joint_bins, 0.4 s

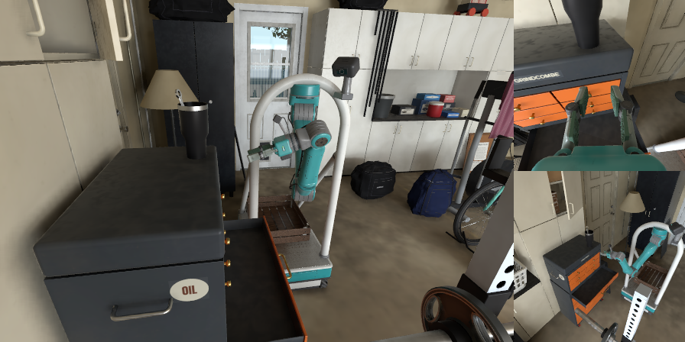R joints 14 46 106 -76 -106 -150, 818 -357 1226, -16 -93 -34, -98 18 -2, 38. Camera 1651 -492 1540, -90 17 -40, 17 98 2

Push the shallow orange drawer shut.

117 90 143 132 129 151 101
